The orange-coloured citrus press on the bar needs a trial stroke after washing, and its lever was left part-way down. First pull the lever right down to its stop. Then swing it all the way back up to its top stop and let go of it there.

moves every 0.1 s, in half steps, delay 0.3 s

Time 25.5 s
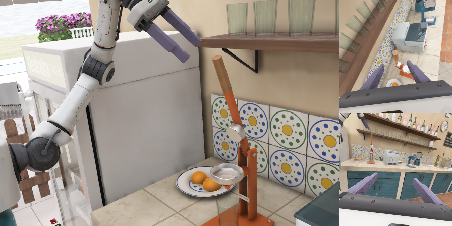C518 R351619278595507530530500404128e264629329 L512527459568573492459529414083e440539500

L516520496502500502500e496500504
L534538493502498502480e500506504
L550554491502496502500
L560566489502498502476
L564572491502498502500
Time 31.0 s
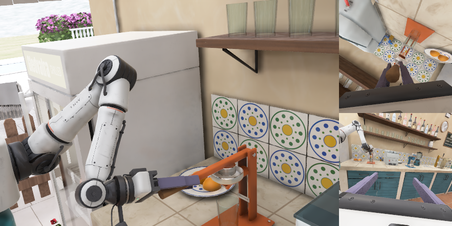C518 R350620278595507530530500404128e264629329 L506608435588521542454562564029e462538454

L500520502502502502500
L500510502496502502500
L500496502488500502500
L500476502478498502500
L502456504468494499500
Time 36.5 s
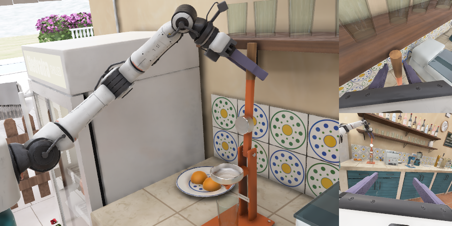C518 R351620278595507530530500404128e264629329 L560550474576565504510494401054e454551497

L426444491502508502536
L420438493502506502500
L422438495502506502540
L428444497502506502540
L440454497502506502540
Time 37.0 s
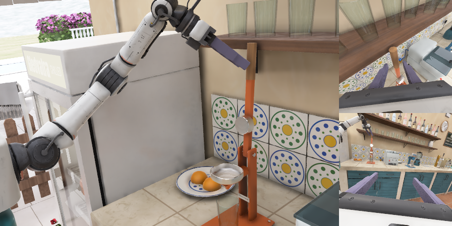C518 R351620278595507530530500404128e264629329 L545539472576565500504496400054e449548500

L460470497502504502540
L478484500500502502531
L492494500
L498498500500500500500
hold
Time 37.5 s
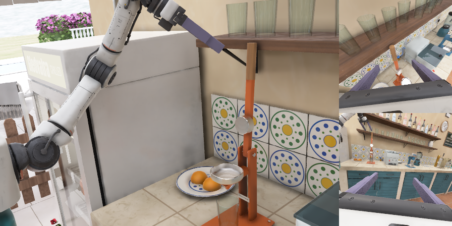C518 R351620278595507530530500404128e264629329 L530527471575566498499498400126e441541501

hold
hold
hold
hold
hold
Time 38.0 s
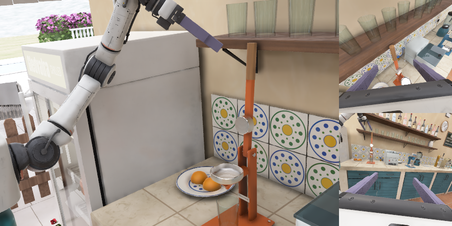C518 R351620278595507530530500404128e264629329 L529526471575566498499498400128e440540501

hold
hold
hold
hold
hold
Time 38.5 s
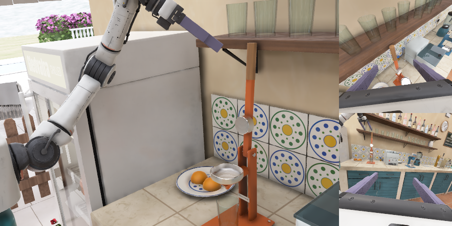C518 R351620278595507530530500404128e264629329 L529526471575566498499498400128e440540501

hold
hold
hold
hold
hold
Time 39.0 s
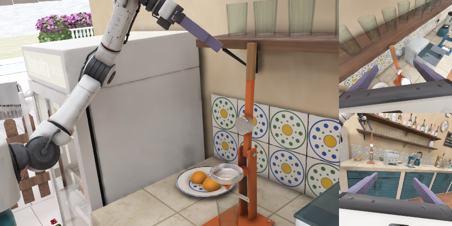C518 R351620278595507530530500404128e264629329 L529526471575566498499498400128e440540501

done
